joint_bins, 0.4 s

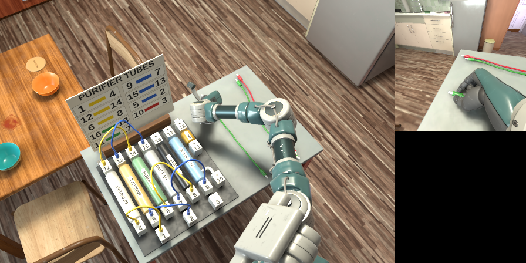R joints 67 64 -97 70 -145 70 -17, 550 -610 814, 51 -29 -81, -50 -87 0, 0, tips 16 36 124, 16 58 125, 6 44 71, -10 40 63, -21 40 57. Torso joints 690. Base. Camera 132 190 2092, 25 -43 -87, -87 -49 -1

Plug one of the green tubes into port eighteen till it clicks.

130 117 130 103 133 119 115 0 128 123 130 127 134 130 128 128 125 128 128 126 128 128 126 128 128 128 128
